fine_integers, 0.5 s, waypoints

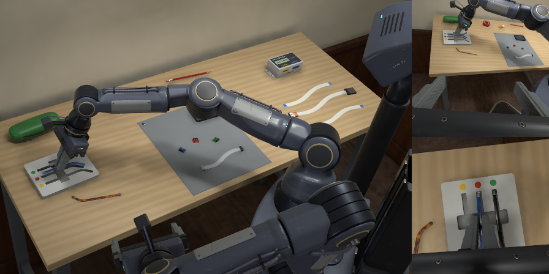R 739 -16 40, 26 28 -92, 75 -66 1, 6. L 369 315 311, 40 -73 -55, -81 -56 15, 110. Camera 171 953 1250, 12 -71 -69, -95 -28 12
73942,-1609,4016,-26833,-12171,-5391,573,36946,31485,31078,21391,-10197,10294,11000

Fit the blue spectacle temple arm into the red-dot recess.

74445,-1790,3068,-26457,-12955,-5351,13,36939,31500,31077,21387,-10208,10302,11000
